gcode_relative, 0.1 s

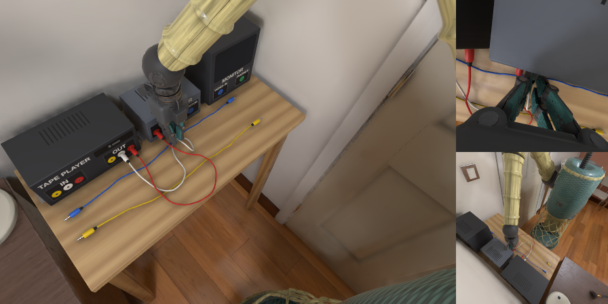R 721 -91 46, -1 0 -100, 1 -100 0, 10. Camera 326 152 679, 34 -42 -84, -68 -73 9

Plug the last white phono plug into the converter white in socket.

G91 G1 X-4.0 Y0.3 Z-1.0 A0.2 B0.2 C0.0 S20.4
